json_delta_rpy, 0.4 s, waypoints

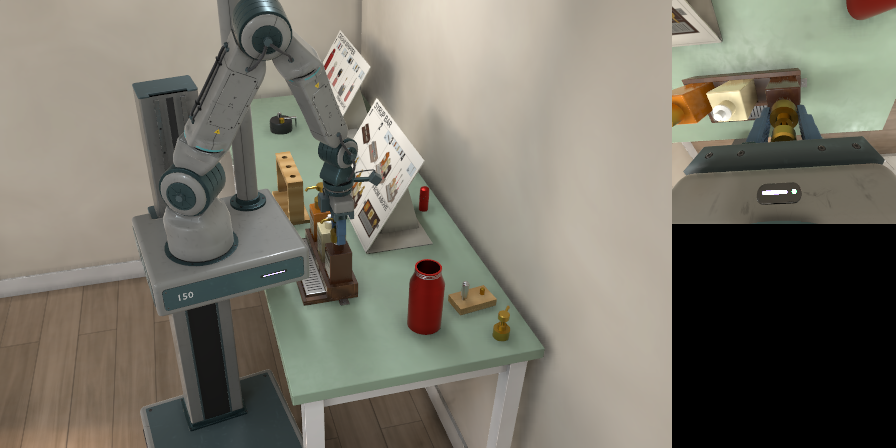R 105 317 169, 0 0 -100, 99 -15 0, 37. Base. Camera 1348 -201 1077, -77 32 -55, 39 92 -1

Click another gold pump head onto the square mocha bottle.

{"arm": {"position": {"x": -0.1, "y": 0.6, "z": -20.5}, "rotation": {"roll": 0.1, "pitch": -0.1, "yaw": 0.0}, "grip": 0.25}, "base": {"forward": -0.1, "left": 0.0, "turn_left": 0.0}}
